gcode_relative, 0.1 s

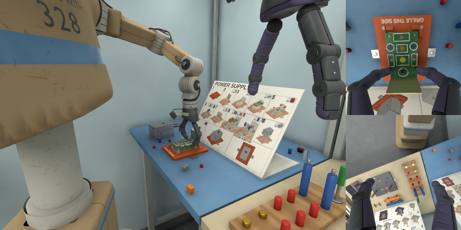R 393 -114 309, 0 0 -100, 0 100 0, 126, tips 0 -74 146, 0 74 147. L 341 356 36, 0 -2 -100, -40 92 -1, 50, tips 0 33 133, 0 -33 134. Base. Camera 238 -349 350, 5 96 -27, 100 -6 -3

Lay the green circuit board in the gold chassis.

T2 G91 G1 X-0.2 Y0.1 Z-1.6 A0.0 B0.0 C0.0 S34.7
